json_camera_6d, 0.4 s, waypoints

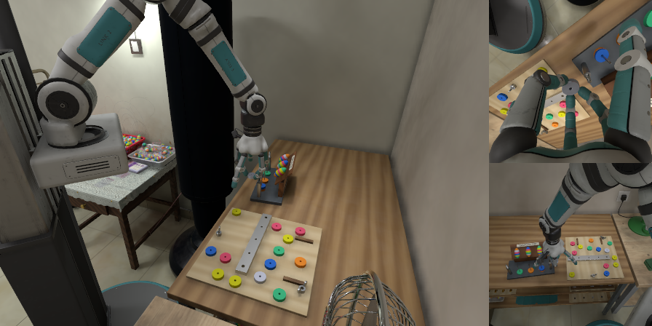R 26 36 971, 0 89 46, 96 13 -25, 26, tips 0 -20 146, 100 -32 139, 13 17 146, -13 18 146, -99 -32 140. Camera 612, 1 -89 -46
{"arm": {"position": [0.026, 0.036, 0.971], "rotation": [0.283, -0.437, 0.853, 0.959, 0.133, -0.251], "gripper": 0.026, "thumb": [0.000, -0.020, 0.146], "index": [0.100, -0.032, 0.139], "middle": [0.013, 0.017, 0.146], "ring": [-0.013, 0.018, 0.146], "little": [-0.099, -0.032, 0.140]}}

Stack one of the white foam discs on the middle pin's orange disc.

{"arm": {"position": [0.071, -0.010, 1.062], "rotation": [0.263, -0.448, 0.855, 0.965, 0.124, -0.232], "gripper": 0.026, "thumb": [0.000, -0.019, 0.146], "index": [0.107, -0.035, 0.134], "middle": [0.012, 0.017, 0.145], "ring": [-0.012, 0.017, 0.146], "little": [-0.106, -0.035, 0.134]}}
